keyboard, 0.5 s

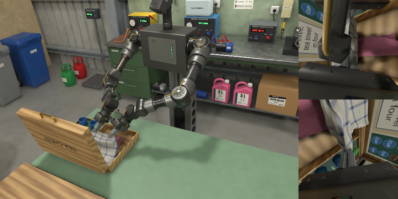R -439 958 1237, -60 73 -33, -33 -60 -73, 3. L -327 961 1176, -73 66 -18, 47 68 56, 4. Base. Camera 1102, -5 52 85, 100 9 0

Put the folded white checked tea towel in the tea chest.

R> d25 f44 w49 i1 q3 l2 x3 L> d25 f44 w48 i1 q2 l4 x4
